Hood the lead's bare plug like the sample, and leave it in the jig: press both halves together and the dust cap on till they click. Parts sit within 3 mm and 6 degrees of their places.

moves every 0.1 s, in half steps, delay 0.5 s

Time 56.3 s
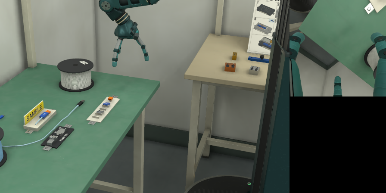C527 R488675689500600500400500505148t500416653i573542653m427542653e529593672

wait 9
R500502500499498502500
R501516498496482509500t500506500i495497500m505497500
R505530493492464516500t500512500i490494500m510494500
R515534489490448522500i490494500m510494500
R529532485493440523500t500509500i491495500m509495500
R553526484496432522500t500506500i491495500m509495500
R571520482499424519500t500505500i491495500m509495500
R587514486503420514500t500505500i491495500m509495500
R596508490509420510500t500507500i491495500m509495500
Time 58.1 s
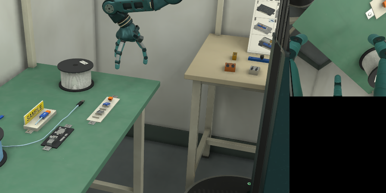C527 R488678688493600495401492488135t500424653i565538653m435538653e534599670

R602502496514422503500t500508500i490494500m510494500
R604498503518424498500t500508500i490494500m510494500
R597494509520428493500t500508500i490494500m510494500
R591490513521436491500t500508500i490494495m510494495
R578486515520446488500t500508500i490494490m510494490
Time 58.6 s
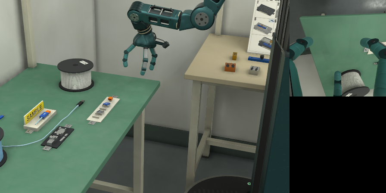C527 R504684683483597485431478431108t500434653i553530653m447530653e562621662

R563486514517458489500t500508500i490494486m510494486
R537490510511474494500t500511495i490494488m510494488
R516496504505490498500t500512491i491495493m509495493
Rt500512488i497498497m503498497
Rt500512488i497498499m503498499
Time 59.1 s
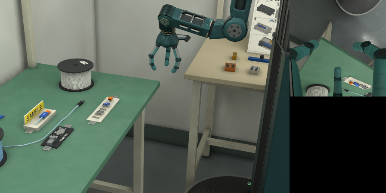C527 R530683685495600494486493401076t500447653i537521651m463521651e591629653

Rt500510492
Rt500506499i497498499m503498499
Ri489494494m511494494
Rt500495502i499500500m501500500
Rt500499497i502501501m498501501 B500500503
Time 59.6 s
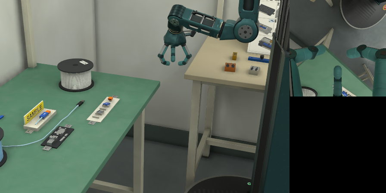C527 R537681687500600500502500400047t500462645i525514637m475514637e601629651

Rt500505496i502501502m498501502 B500500506
Rt500505497i503502501m497502501 B500500509
B500500512
B500500514
B500500516
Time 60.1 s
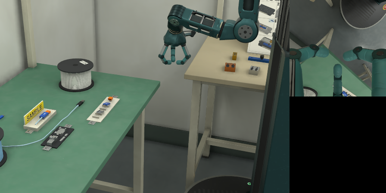C527 R537681687500600500502500400033t500469640i519511634m481511634e600629651

B500500516
B500500517
B500500517
B500500517
B500500516
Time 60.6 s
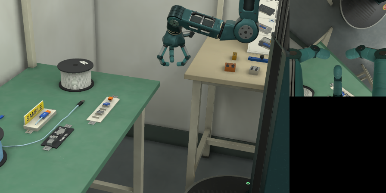C527 R536681684500600500506500400036t500474636i523513636m477513636e600629650

B500500514
B500500512
B500500509
B500500506
hold
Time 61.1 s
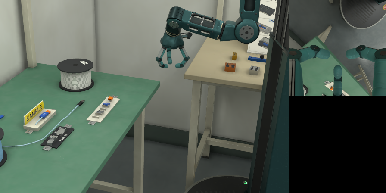C527 R534681680500600500511500401037t500474636i523513636m477513636e600629649

hold
hold
hold
hold
hold
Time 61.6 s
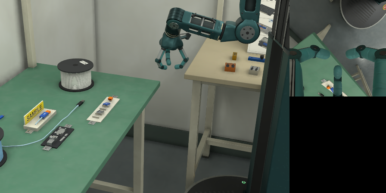C527 R533681676500600500515500401037t500474636i523513636m477513636e601629649

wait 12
B502500500
B512500500
B527500500
B539500500
B541500500
B531500500
hold
B504500505
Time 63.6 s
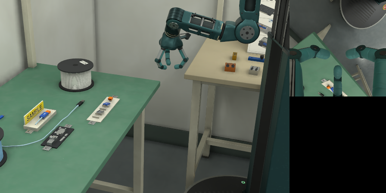C527 R533681676500600500515500401037t500474636i523513636m477513636e599629648

B503500514
B506500524
B510500534
B513501543
R490504496 B516501552
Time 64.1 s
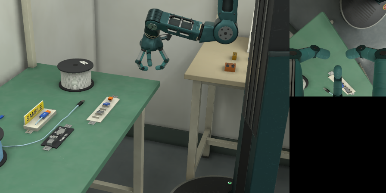C527 R513682675501600500515500401037t500474636i523513636m477513636e583629647

B518501559
B521501565
B522501571
B523502576
B525502580
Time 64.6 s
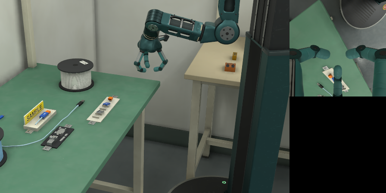C527 R509681666500600500524500403037t500474636i523513636m477513636e580629645

B526502582
B526502583
B526502585
B526502584
B525502582
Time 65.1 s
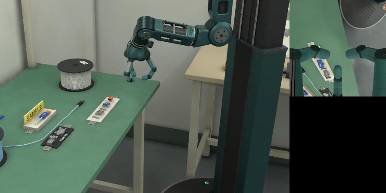C527 R498681642500600500547500412037t500474636i523513636m477513636e571629638

B524502579
B524502575
B522502569
B520501563
B517501556
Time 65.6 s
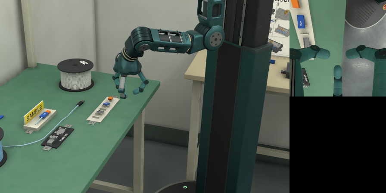C527 R491681609500600500571500430037t500474636i523513636m477513636e562629627

B515501549
B513501541
B510501532
B507501522
B504501513
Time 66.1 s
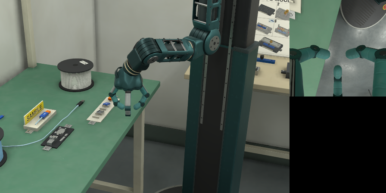C527 R494681579500600500587500451037t500474636i523513636m477513636e558629616

R498498504 B504501503
B512500491
B526500479
R498502494 B541499468
B552499460
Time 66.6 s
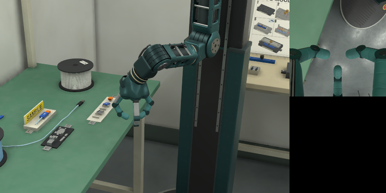C527 R499681564500600500593500464037t500474636i523513636m477513636e557629609

B560498454
R496502496 B563497451
B561497452
B555498458
B545498466
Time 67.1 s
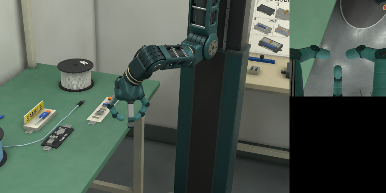C527 R493680559500600499592500460037t500474636i523513636m477513636e552629601

B532499474
B517499487
hold
hold
R505498505
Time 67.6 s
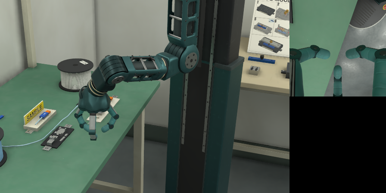C527 R468681543500600500584500446037t500474636i523513636m477513636e533629576

hold
hold
hold
hold
hold
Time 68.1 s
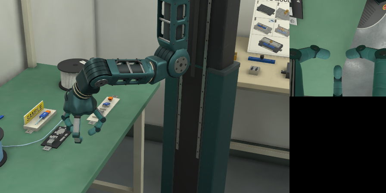C527 R460681539500600500582500442037t500474636i523513636m477513636e527629569

hold
R501500502
R496500507500504500500
R490500517500510500500
R486498531500516500500
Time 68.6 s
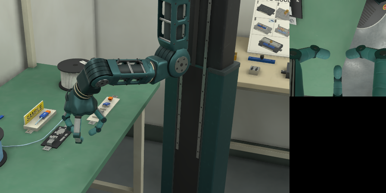C527 R460681539500600500582500442037t500474636i523513636m477513636e528629569

R482498546500524500500
R481498561500530500500
R481498574500534500500
R483498583502538499500
R486496593502544499500
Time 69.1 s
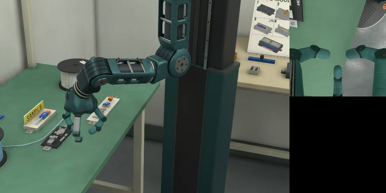C527 R460681541500600500580500440037t500474636i523513636m477513636e528629569

R492496600502546501500
R500496606502548501500
R511496609502550499500
R519496607502550499500
R526498603502548499500
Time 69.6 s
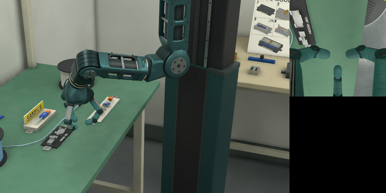C527 R455680558500600499561499421037t500474636i523513636m477513636e527629568

R533498597502548499500
R539496589502544499500
R540496578504540499500
R539498566504536499500
R536498555502530499500
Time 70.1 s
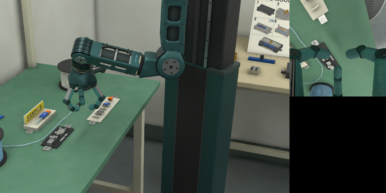C527 R456679585500600499521499402037t500474636i523513636m477513636e526629566

R530498542502522499500
R522498529502516499500
R515500517502510499500
hold
hold
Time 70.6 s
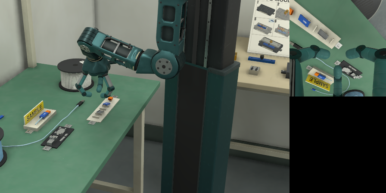C527 R465679605500600499486499401037t500474636i523513636m477513636e524629566

hold
R495516504499502498500
R492532508498508501500
R491534511494522502500
R492528510490536503500
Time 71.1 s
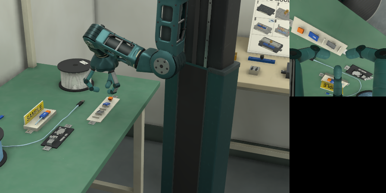C527 R471678614499600500471500404037t500474636i523513636m477513636e524629566

R492524510486548502500
R494526510482556501500
R494528510481562499500
R494528510481562497500
R494528510480558495500
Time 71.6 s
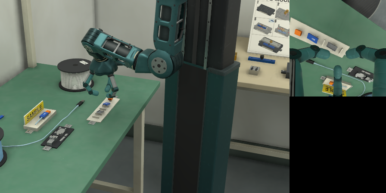C527 R470684615500600498464498407037t500474636i523513636m477513636e522629568

R496526507481554493500
R497522505483546492500
R497518505486538494500
R499518504491528496500
R501518502493518498500
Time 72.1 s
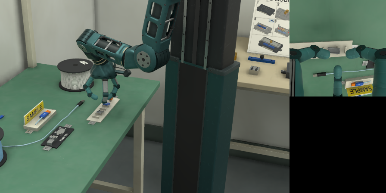C527 R468691617495599484424486437037t500474636i523513636m477513636e511628576

R500512500497510497500
hold
R499500498500500500500
hold
R499500498t500501500i499499500m501499500
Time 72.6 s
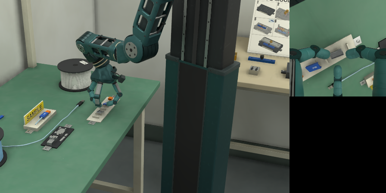C527 R467697618492596473405484473037t500474636i523513636m477513636e503624586

R494506493498498501500t500502500i497498499m503498499
R487512489t500501500i499499500m501499500
R487516491t500502499i497498498m503498498
R495514497t500500501i500500501m500500501
R500510500
